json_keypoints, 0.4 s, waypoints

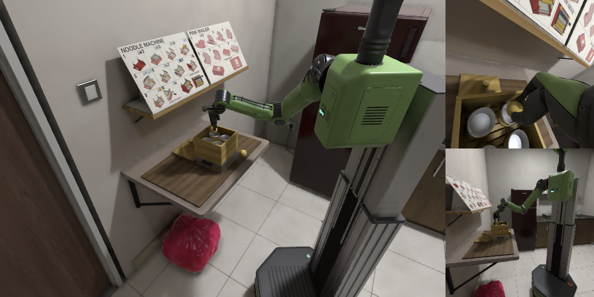R 473 -454 199, 0 -2 -100, 27 -96 2, 13, tips 16 27 124, 15 66 125, 7 44 67, -10 41 60. Base. Camera 447 653 828, -1 -82 -57, -100 2 -1
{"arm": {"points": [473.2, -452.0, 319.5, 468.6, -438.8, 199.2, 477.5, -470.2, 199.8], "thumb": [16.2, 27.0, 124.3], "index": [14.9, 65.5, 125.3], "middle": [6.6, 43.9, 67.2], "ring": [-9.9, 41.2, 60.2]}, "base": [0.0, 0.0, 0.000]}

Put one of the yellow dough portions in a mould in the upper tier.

{"arm": {"points": [470.7, -456.1, 318.3, 467.2, -448.7, 198.1, 472.1, -468.3, 198.5], "thumb": [15.2, 32.0, 123.3], "index": [16.1, 60.2, 124.0], "middle": [6.5, 43.9, 67.2], "ring": [-9.9, 41.2, 60.1]}, "base": [0.0, 0.0, 0.001]}
